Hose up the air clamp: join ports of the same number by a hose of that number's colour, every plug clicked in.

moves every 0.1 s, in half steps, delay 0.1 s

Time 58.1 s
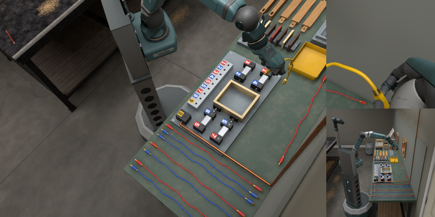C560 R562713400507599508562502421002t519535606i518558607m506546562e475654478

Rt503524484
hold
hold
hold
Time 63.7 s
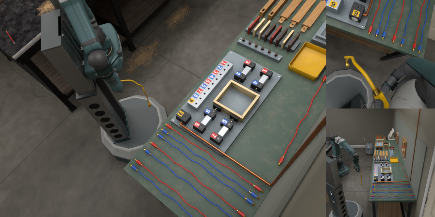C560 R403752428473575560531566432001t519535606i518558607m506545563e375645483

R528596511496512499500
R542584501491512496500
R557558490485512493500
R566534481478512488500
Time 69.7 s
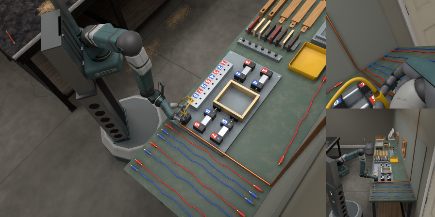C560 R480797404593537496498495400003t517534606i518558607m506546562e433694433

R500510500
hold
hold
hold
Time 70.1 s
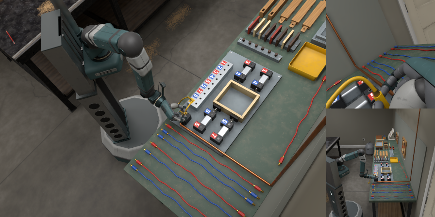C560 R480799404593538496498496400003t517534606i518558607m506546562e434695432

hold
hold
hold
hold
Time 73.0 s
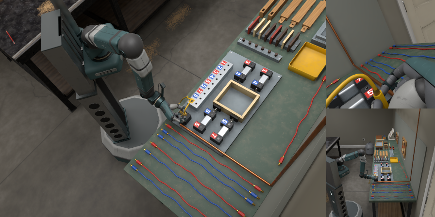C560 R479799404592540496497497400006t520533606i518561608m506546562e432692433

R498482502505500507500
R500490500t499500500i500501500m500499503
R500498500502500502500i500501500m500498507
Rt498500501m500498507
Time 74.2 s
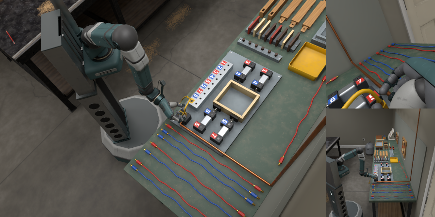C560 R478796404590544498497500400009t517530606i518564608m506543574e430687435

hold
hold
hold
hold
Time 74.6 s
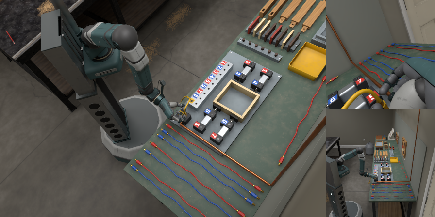C560 R478796404590544498497500400009t517530606i518564608m506543574e430687435

hold
hold
hold
hold
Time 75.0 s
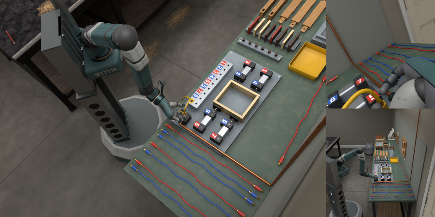C560 R478796404590544498497500400009t517530606i518564608m506543574e430687435

Rt500501500i500498500
R502500502t500505500i500495500
R503500505i500495500
Ri500495500
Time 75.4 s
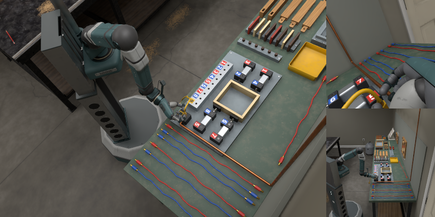C560 R478796405590544498497501400006t517532606i518561608m506543574e430687435

R500500500500500500500t500502500i501494500
R500500500t500502500i501494500
Rt500497500i501494499
Rt500501499i500497498
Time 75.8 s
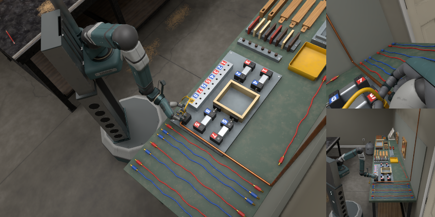C560 R479796405590544498498501400000t517534607i519556609m506543574e431687435

Rt501509495i502491494m500500498
R500504500t502516492i503486491m500500497
R500508498t502517491i503485490m500500497
R502516498i502485490m500500497
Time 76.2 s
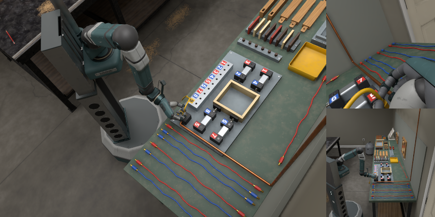C560 R479796405590544498498500400000t518535605i520553607m506543572e431688435

R502522500m500500497
R502526502m500500497
R499530504m500500497
R499528504
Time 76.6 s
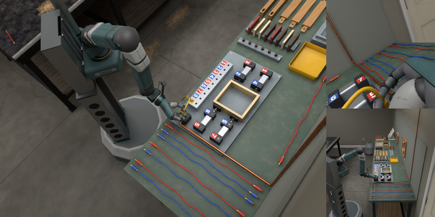C560 R479798405590543498498500400000t519536604i520553607m506544569e432690434

Rm500500497
R499520504502500502500
Rm500500497
hold
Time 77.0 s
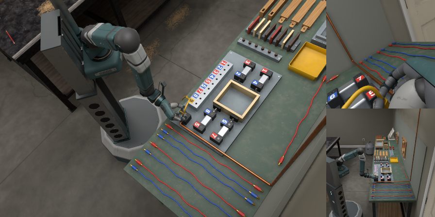C560 R479799405590543498498500400000t519536604i520553606m506544565e432691434

hold
Rm500501499
hold
hold
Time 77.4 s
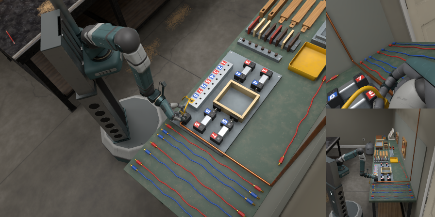C560 R479799405590543498498500400000t519536604i520553606m506544563e432691434

hold
hold
hold
hold
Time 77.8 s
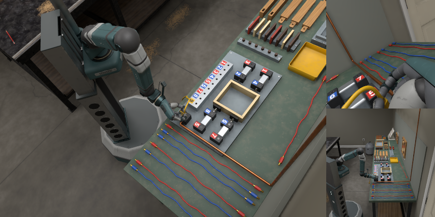C560 R479799405590543498498500400000t519536604i520553606m506545563e432691434

hold
R500510502500500500500t500513495i502487493m500500501
R498500500t499504499i500497498m500499505
R482494499500504498500t498494502i498509501m500501507
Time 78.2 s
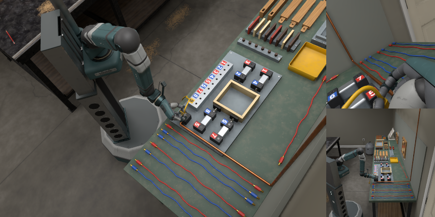C560 R479798405590544498498499400000t519536604i519554607m506544563e431690434

R464484498500506500500t499490503i498514500m500499510
R455462492498506510500t499489503i498514500
R454442486496504522500t500493501i499508500m500499504
R461432481497500530500t500498499i500502500
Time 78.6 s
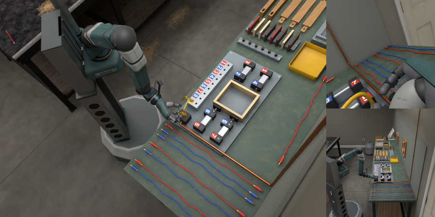C560 R473794404588546495495499400012t517528607i517566607m506543573e427685434

R468430476498498534500i500499500
R468428474498496536500
R468428474498494536500
R466432474500492535500
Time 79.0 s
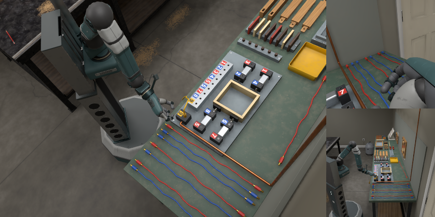C560 R463778398572569495498495400015t517526606i517568607m506543574e405658449

R462438475500492535500
R454446476500492535500
R449454477502490535500
R443462478502488535500
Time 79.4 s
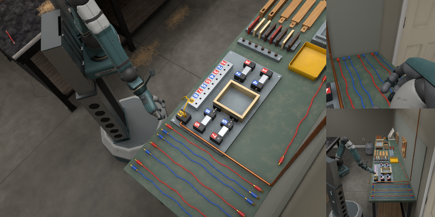C560 R455766394555583499505495400015t517526606i517568607m506543574e394651459

R437470479502488535500
R430478480504488535500
R424486481504486533500
R420490482504486533500
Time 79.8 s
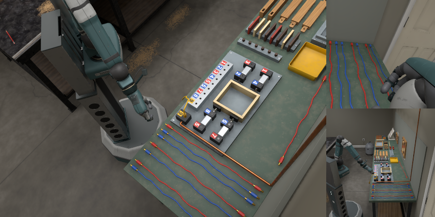C560 R439759389529596505516501401015t517526606i517568607m506543574e384647468

R418492483507486532500
R414492481509484532500
R412492480511482530500
R418492479512484526500
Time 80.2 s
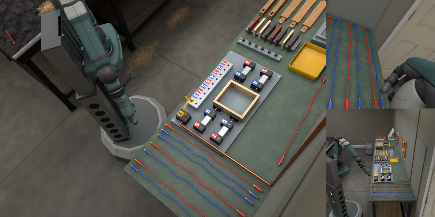C560 R420758386504599512526511404015t517526606i517568607m506543574e381646469

R424494482512486522500
R437496487511488518500
R457498490508490512500
R477498494
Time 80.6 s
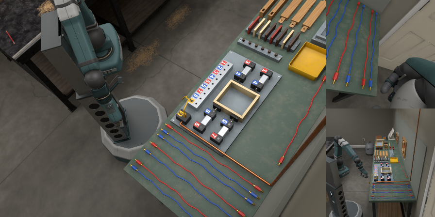C560 R406756384489597520533522408015t517526606i517568607m506543574e380647467

hold
R496500499
hold
R498500500500500500500
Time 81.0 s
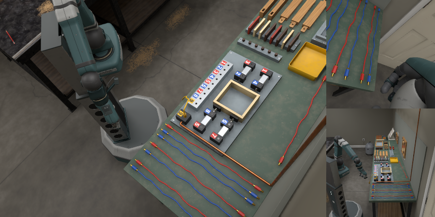C560 R403756383486597521534525409015t517526606i517568607m506543574e379647467

R500500500
B503500500
B510500502
B521500504
B532500506
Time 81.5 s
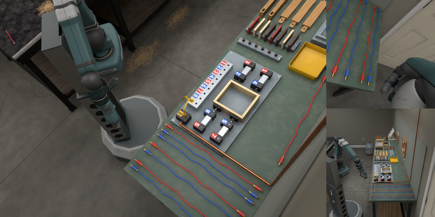C560 R406756383486597521534525409015t517526606i517568607m506543574e384647468

B543500508
B551501510
B557501512
B561501510
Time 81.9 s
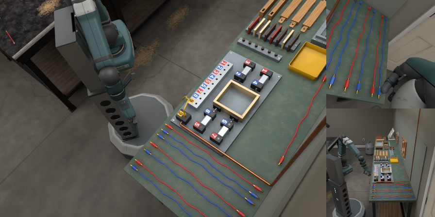C560 R428756389486597521537525410015t517526606i517568607m506543574e405647473

B564501510
B565501511
B564501510
B562501509
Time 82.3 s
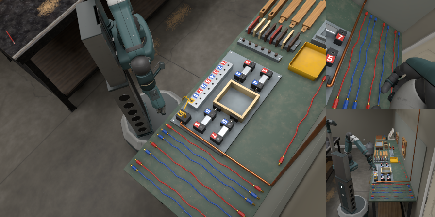C560 R459756398485597520540525412015t517526606i517568607m506543574e433647481

B556500509
B549500508
B540500508
B531500506
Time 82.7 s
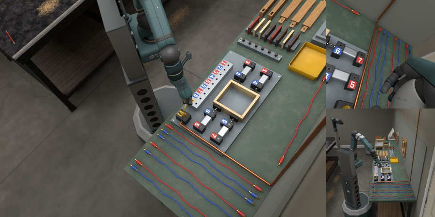C560 R484756407484597520542525413015t517526606i517568607m506543574e454647488

B521500504
B509500502
hold
hold
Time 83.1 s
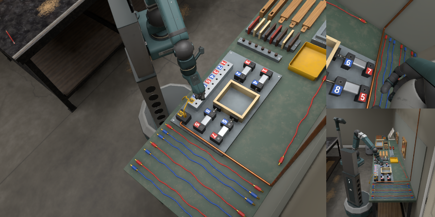C560 R492756409484597520543525413015t517526606i517568607m506543574e459647490

hold
hold
hold
R498500500
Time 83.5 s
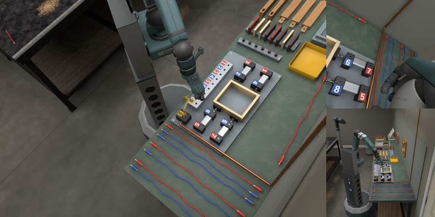C560 R491756409484597520543525413015t517526606i517568607m506543574e459647490

hold
hold
R518510489498496500500t499492501i499510500
R537522476496490499500t498485509i498519513
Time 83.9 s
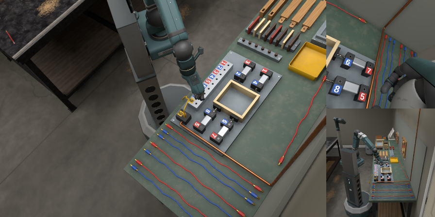C560 R492756409484597519543524413015t517526606i517568608m506543574e460647489

R557536463496486499500t498481516i498522518
R573542456494484499500t500482516
R579546453492482499500t502489510i500506506
R582548451490482498500t500496503
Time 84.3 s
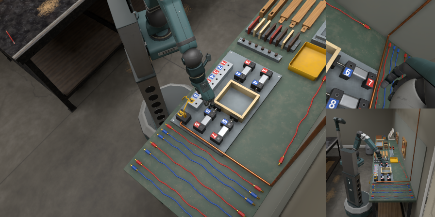C560 R502763402483597515551522417045t516507621i515591624m506543574e466650479

R582548451490484498500t499499501
R582548451490484498500t499499500
R582546451491486496500t499499500
R584546452491486496500
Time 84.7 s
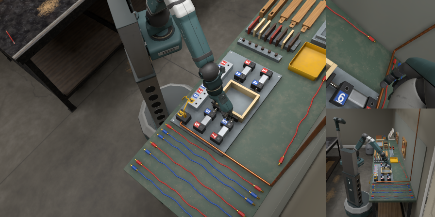C560 R520774390482598507562517423050t516503625i515592626m506543574e476659465

R582548451490486498500
R582548451491488496500
R582546450491488496500
R582546451490488498500
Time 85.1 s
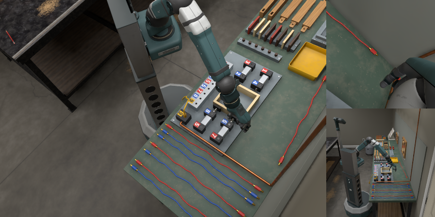C560 R540785378483599498570511429050t515502624i515592626m506543574e490676452

R580548451492490497500
R582548451491490496500
R582548450491488496500
R580546451491490496500
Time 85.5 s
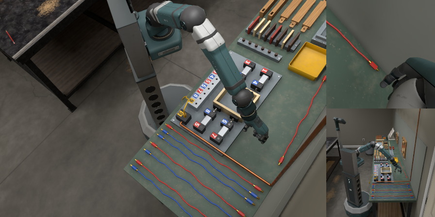C560 R555795368485598492575507434050t515502624i515592626m506543574e497689446

R575544454491490496500
R567540457492492497500
R553530467492494497500
R536520478494496497500
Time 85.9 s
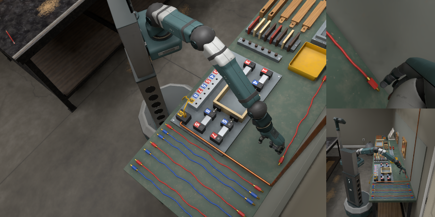C560 R572805356487598486580502440050t515502624i515592626m506543574e505715441

R520508489
R507502497
R500500500
hold
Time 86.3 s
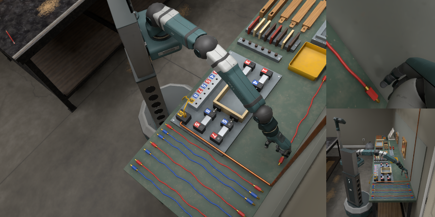C560 R576807354488598484581500441050t515502624i515592626m506543574e506720440

R500502498
R507516493500498500500
R514528490
R514530492
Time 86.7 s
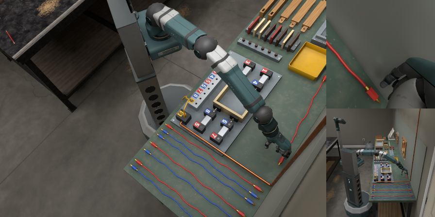C560 R577809353488598483581500441050t515502624i515592626m506543574e507726440

R507526497
R502522500498500500500
R498520502
R488512508
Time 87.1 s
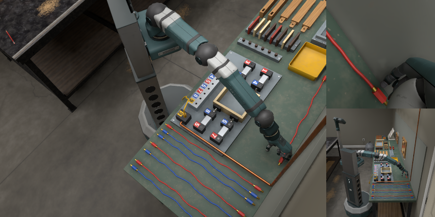C560 R578815353488598483581500442050t515502624i515592626m506543574e507732440

R478504519
R471500523
R471498525t500499500
R473494524
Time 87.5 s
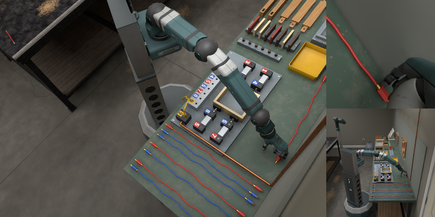C560 R574816356488598482581500442050t515502624i515592626m506543574e506723440

R478488519500502500500
R488476510
R500468500
R502478498
